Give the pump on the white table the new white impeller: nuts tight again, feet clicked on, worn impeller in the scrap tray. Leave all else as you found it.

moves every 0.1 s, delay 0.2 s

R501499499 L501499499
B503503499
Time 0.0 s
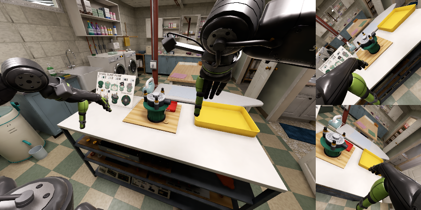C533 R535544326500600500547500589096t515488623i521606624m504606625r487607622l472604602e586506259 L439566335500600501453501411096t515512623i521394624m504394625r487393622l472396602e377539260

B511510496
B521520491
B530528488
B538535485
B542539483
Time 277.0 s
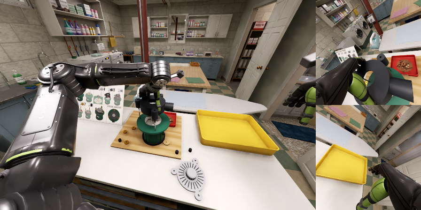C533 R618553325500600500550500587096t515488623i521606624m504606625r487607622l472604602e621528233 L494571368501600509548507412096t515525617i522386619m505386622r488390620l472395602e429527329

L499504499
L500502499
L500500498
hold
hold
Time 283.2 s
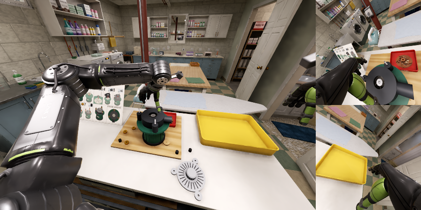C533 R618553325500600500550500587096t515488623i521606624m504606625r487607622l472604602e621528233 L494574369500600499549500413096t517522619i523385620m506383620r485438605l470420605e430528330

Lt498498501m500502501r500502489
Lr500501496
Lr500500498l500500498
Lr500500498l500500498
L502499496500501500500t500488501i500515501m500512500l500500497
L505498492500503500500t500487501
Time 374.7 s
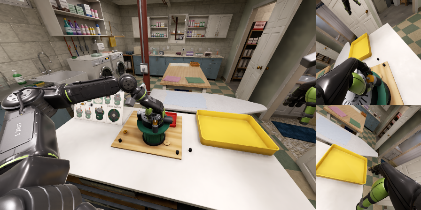C533 R618552326500600500550500587096t515488623i521606624m504606625r487607622l472604602e621528233 L498585348500600501400500501016t513470624i524438625m506440624r490457555l478458551e404544320

L500501497499540500500t501493498i499504499m500502499
L500501497498526501500t497501500i500499500m500499500
L499501497499513501500t495503500i500497500m500496501
Lt494505500i500495500m500494501
Lt495507500i500492500m500491500r500501502l500501501
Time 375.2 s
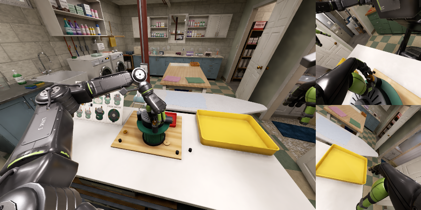C533 R618553325500600500550500587096t515488623i521606624m504606625r487607622l472604602e621528233 L498585348501600501422500562017t519471624i524437625m506440624r490457555l478458551e416546328

Lt496508500i500494500r500502506l500502505
Lt496509501r500502504l500501504
Lt496509501r500502507l500500504
L499500500499493500500t496509501l501501504
L499500501499484500500t495510501r500501505l501501504
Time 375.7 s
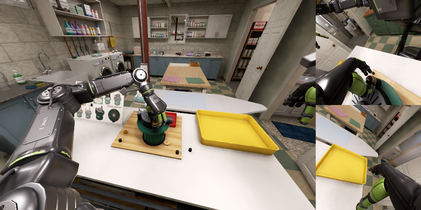C533 R618552326500600500550500587096t515488623i521606624m504606625r487607622l472604602e621528233 L498585348501600501425500566030t517474623i524429625m506429625r490459560l478460554e417546329

L498501501500469501500r500500502
L498501500500454501500t496510501m501500501
L498500499500450500500t496508501l500500501e472498480
L499499498500452499500t499500500
L501498498500455499500t502494500
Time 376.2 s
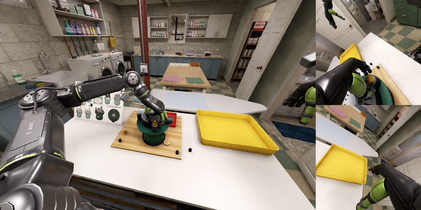C533 R618553326500600500550500587096t515488623i521606624m504606625r487607622l472604602e621528233 L497585348499600501402499517040t513484625i524429625m506429625r490460566l479461559e408546324

L501498498500457499500t503493500
L501499499500456500500
L500499499500455500500e510487505
L499499500500455501500
L498500502500452501500m498500500
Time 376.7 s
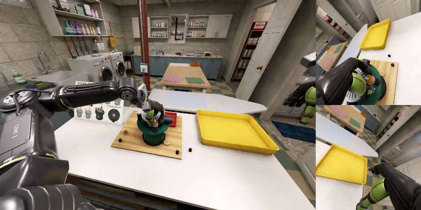C533 R618552326500600500550500587096t515488623i521606624m504606625r487607622l472604602e621528233 L498585348500600500422500438034t515478625i524429625m508429626r490460566l479461560e402544319

L497502503500448501500e539477519
L498501501500445501500
L498501500500444501500m499498501
L498501499500445501500e554476513
L498501498499446502500e554465503
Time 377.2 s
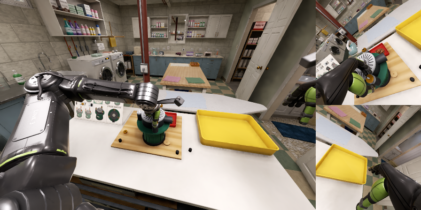C533 R618553326500600500550500587096t515488623i521606624m504606625r487607622l472604602e621528233 L498585348501600500506500400033t515478625i524431625m506430625r490460566l479461560e418533327

L498500499499445502500e552463496
L498500499499444501500i500498501e548471493
L498500499500445500500m501500500e541480493
L498499499500445500500t500497500i499499501m501501500e534489495
L498500500500456500500t500487500i500512500m501512500
